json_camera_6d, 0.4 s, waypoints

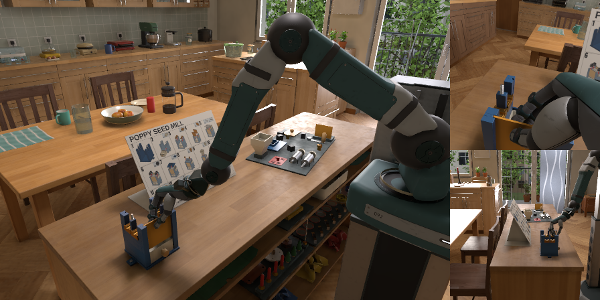R -193 199 871, -42 91 2, -64 -32 70, 3, tips 14 36 124, 23 53 125, 6 55 125. Base. Camera 1474, 1 -91 -42
{"arm": {"position": [-0.193, 0.199, 0.871], "rotation": [-0.639, -0.280, -0.716, -0.642, -0.317, 0.698], "gripper": 0.003, "thumb": [0.014, 0.036, 0.124], "index": [0.023, 0.053, 0.125], "middle": [0.006, 0.055, 0.125]}, "base": [0.000, 0.000, 0.000]}

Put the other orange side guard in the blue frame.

{"arm": {"position": [-0.193, 0.199, 0.871], "rotation": [-0.640, -0.280, -0.715, -0.641, -0.318, 0.698], "gripper": 0.015, "thumb": [0.015, 0.032, 0.124], "index": [0.023, 0.061, 0.125], "middle": [0.006, 0.062, 0.125]}, "base": [0.000, 0.000, 0.000]}
